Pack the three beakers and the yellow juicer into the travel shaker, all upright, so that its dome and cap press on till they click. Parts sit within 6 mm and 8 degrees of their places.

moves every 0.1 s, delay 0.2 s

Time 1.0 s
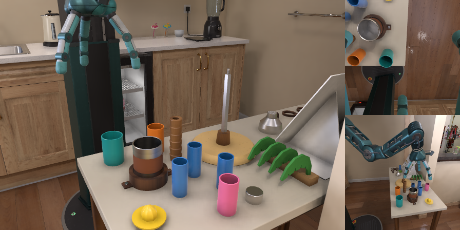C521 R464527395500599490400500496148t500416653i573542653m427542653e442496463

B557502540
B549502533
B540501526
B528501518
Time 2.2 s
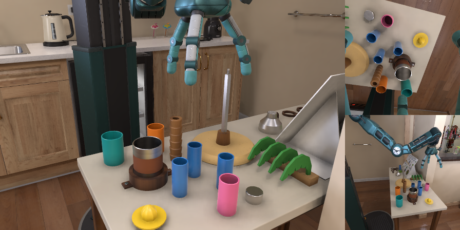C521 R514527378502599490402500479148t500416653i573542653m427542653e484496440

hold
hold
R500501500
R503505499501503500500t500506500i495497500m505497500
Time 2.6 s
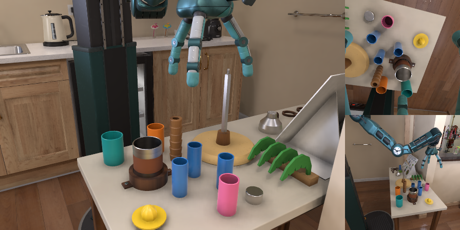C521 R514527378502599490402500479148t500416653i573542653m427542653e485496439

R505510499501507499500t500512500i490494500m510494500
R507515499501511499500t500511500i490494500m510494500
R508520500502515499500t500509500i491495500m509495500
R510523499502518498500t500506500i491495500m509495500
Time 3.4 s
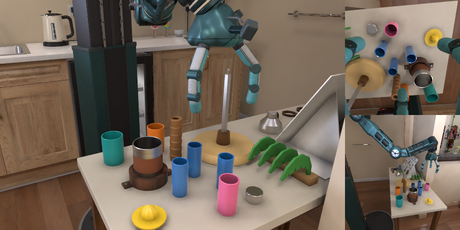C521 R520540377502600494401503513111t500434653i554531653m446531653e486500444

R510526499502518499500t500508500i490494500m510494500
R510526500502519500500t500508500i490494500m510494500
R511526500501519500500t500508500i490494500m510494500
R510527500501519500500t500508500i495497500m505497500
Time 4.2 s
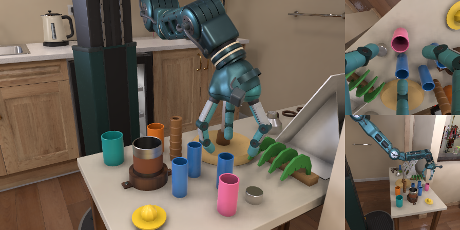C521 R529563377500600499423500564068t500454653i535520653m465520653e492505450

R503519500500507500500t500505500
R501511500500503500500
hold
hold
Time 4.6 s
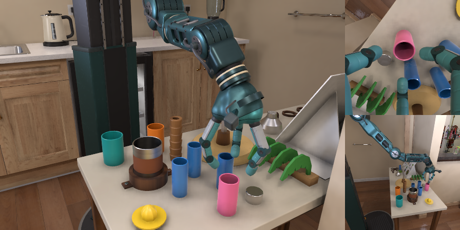C521 R531573377500600500434500575061t500459652i533519652m467519652e494504450

hold
R499506500t500505500i495497500m505497500
R498513499
R497518499t500505500
R498520499i496498499m504498499
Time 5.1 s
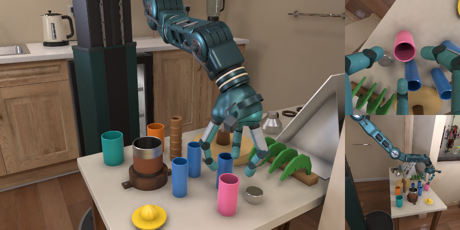C521 R530575377500600500434500575057t500463652i532518653m468518653e494503450

R499518499t500506498i491495497m509495497
R499514500t500501500i501500500m499500500
R500507500
hold
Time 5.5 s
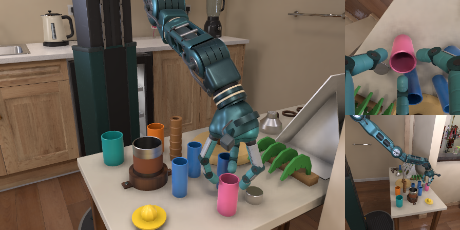C521 R530582376500600500434500575045t500468652i526515652m474515652e495500447

hold
hold
Rt500502500i498499500m502499500
Rt500504500i496498500m504498500
Rt500504500
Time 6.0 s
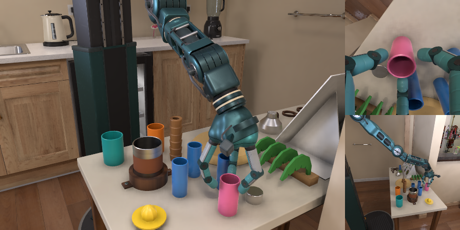C521 R530584376500600500434500575050t500467652i529517652m471517652e496499446

Rt500504500i496498500m504498500
Rt500504500i496498500m504498500
Rt500504500i496498500m504498500
Rt500502499i497498499m503498499
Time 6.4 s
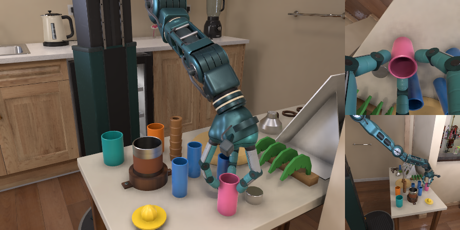C521 R530584376500600500434500575040t500472652i525514653m475514653e496499446

Rt500507497i491495496m509495496
Rt500511495i485491493m515491493
Rt500513495i484490492m516491492
R500498500
R500491500
R499483500
R496475503500498500500
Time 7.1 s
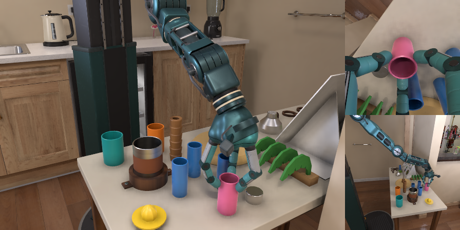C521 R530584376500600500434500575036t500474652i523513652m477513652e495499446

R492468507500496500500
R487466513500493500500
R482466518500491500500
R478467523501489500500
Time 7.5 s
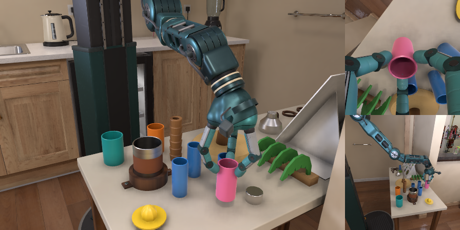C521 R527571378500600499431501572036t500474652i523513652m477513652e491508454

R475468527501488500500
R472473532501487500500
R469479534501487501500
R467484536501488501500
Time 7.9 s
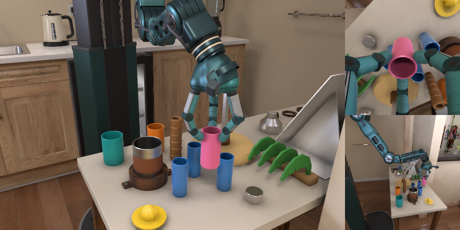C521 R519559387501600499422501562036t500474652i523513652m477513652e486513461

R466489537501488500500
R466494538501488500500
R466498538501487501500
R467502540502487501500
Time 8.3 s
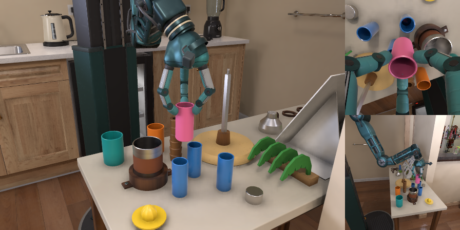C521 R505551402501600499412501547036t500474652i523513652m477513652e478519472

R470506541502487501500
R477510544502487501500
R484513546501487501500
R492514544501489500500
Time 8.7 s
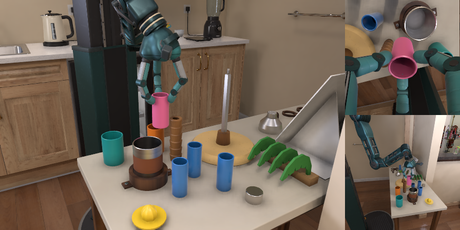C521 R491552420500600499404500529036t500474652i523513652m477513652e473523484

R499514540501491499500
R502513529500494500500
R502511517500496500500
R501506507
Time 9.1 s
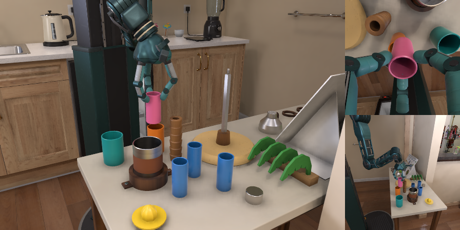C521 R487557438500600500401500513036t500474652i523513652m477513652e473525501

hold
R500500500
hold
hold
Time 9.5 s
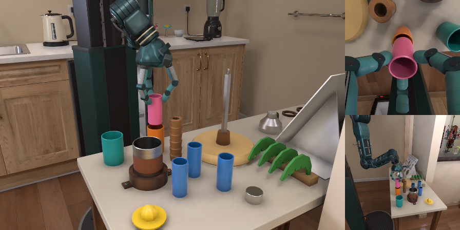C521 R487560443500600500400500510036t500474652i523513652m477513652e473525507

R500504500501500500500
R500508500
R500510500
R500511500
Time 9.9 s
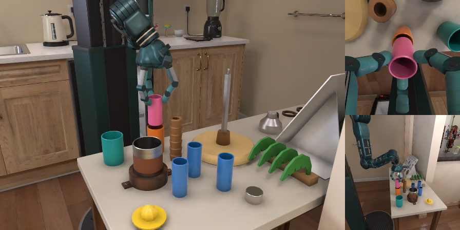C521 R487562443500600501400500510036t500474652i523513652m477513652e473525507

R500515500
R500520501
R500525501
R500527500
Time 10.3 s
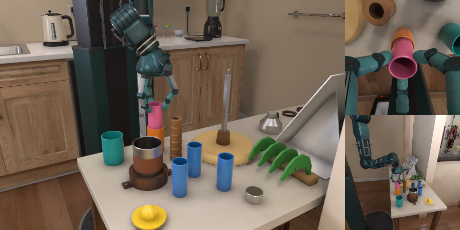C521 R487569443500600501400500510036t500474652i523513652m477513652e473525509

R500523500
R500517500
R500509500
R500503500
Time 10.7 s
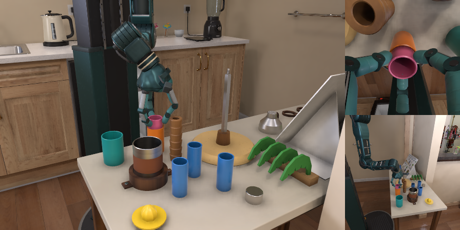C521 R487579443500600501400500510036t500474652i523513652m477513652e473525510

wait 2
Rt500506498i492495497m508495497
R500499500t500501500i499500500m501500500
Rt500499500i501500500m499500500
R500499500t500498500i501501500m499501500
Rt500498500i501501500m499501500
R500500500t500498500i502501500m498501500
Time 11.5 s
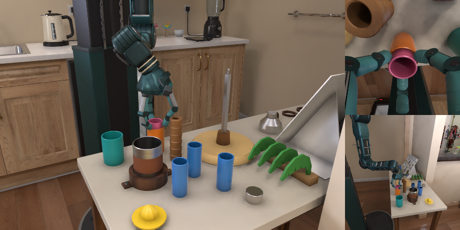C521 R487579443500600501400500510039t500473652i524514652m475514652e473525510

R500505500t500492500i507504500m493504500
R500510500t500492500i507504500m493504500
R500511501t500494500
R500509501499500500500
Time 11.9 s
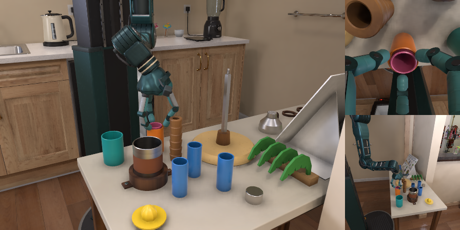C521 R487580443500600501400500510047t500468652i527516652m473516652e473525510

R500506500t500499500
R500502500
hold
hold
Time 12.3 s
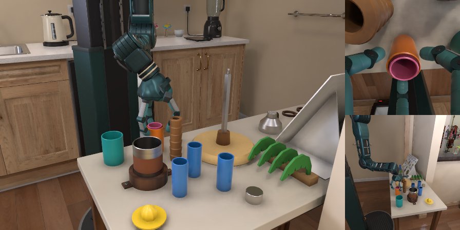C521 R487584443500600500400500510058t500462652i532519652m468519652e473525511

Rt500502500i498499500m502499500
Rt500505500i496498500m504497500
Ri496498500
Rt500505500i496498500m504498500
Rt500505500i496498500m504498500
Rt500505500i499500500m504497500
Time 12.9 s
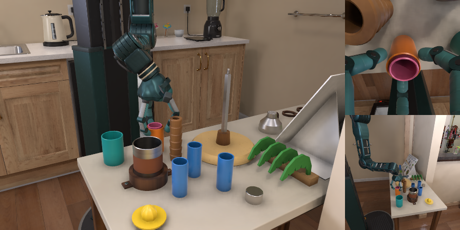C521 R487584443500600500400500510050t500467652i529517652m471517652e473525511

Rt500502499i496498499m504498499
Rt500507497i489494496m510494496
Rt500512495i482490493m517490493
Rt500514495i481489492m518490492
R500498500
R499491501
R497482501500502500500
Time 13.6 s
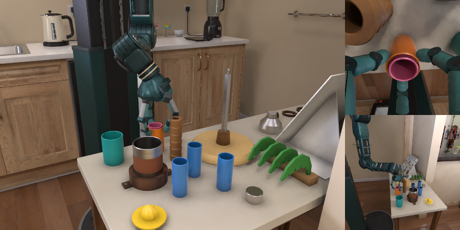C521 R487584443500600500400500510045t500470652i527516652m473515652e473525511

R490474502500507500500
R482468502500512500500
R477465495500515500500
R476466488500517500500
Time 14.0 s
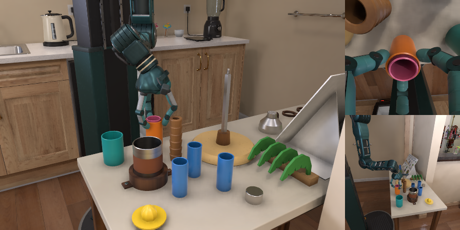C521 R484575444500600500401500517045t500470652i527516652m473515652e474525512

R476468483501518500500
R475473481501518500500
R473481480500518501500
R472489480500518501500
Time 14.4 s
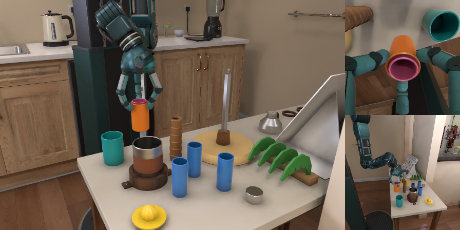C521 R474561439501600500409501541045t500470652i527516652m473515652e473525505

R473497482500517501500
R476503483500515501500
R483507488500511500500
R489509493500507500500
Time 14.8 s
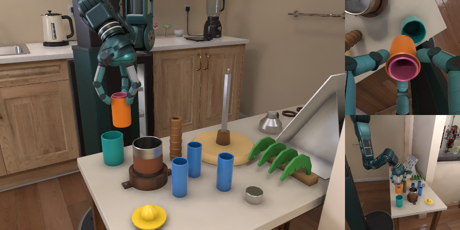C521 R463557431500600500421500561045t500470652i527516652m474515652e471525499

R495506497
hold
R500499500499500501500
hold
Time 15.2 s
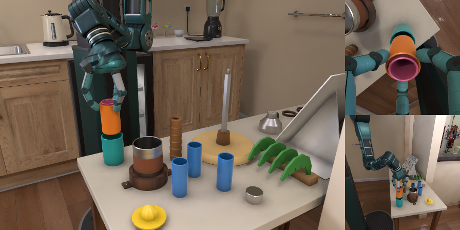C521 R458560428501600501428500570045t500470652i527516652m474515652e470525497

R500501500
R501504501
R501507501
R501509501
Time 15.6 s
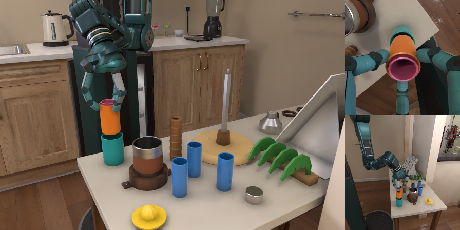C521 R458561428500600500428500570045t500470652i527516652m474515652e470525497

R500510501
R500514501
R500520500
R500525500
